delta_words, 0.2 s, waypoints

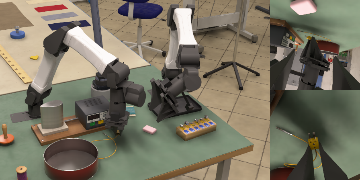R -29 917 1365, -2 99 -14, 99 0 -17, 15. L 104 854 1398, -78 58 -24, 31 3 -95, 75. Camera 956, 2 48 88, 100 -3 0

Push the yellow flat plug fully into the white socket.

R left 5 up 3 away 14 tipaway 4 ccw 19 tipleft 1 close 2 L right 1 up 1
